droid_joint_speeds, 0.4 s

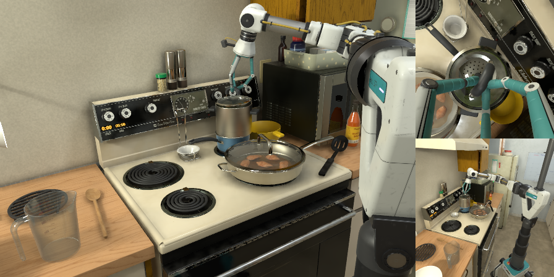R joints 95 98 -81 94 84 -87 108, 412 -757 266, 26 -13 -96, -40 -92 2, 7, tips 0 -15 198, 4 6 196, -4 5 196. Torso joints 483. Base. Camera 201 616 601, 22 -90 -37, -97 -22 -4

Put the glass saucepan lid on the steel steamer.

[-0.02, 0.02, -0.01, 0.01, 0.00, 0.03, -0.01, 0.87, 0.000, 0.000, 0.000, 0.000, 0.000, 0.000, 0.000, 0.000, 0.000, 0.000, 0.000, 0.000, 0.000]
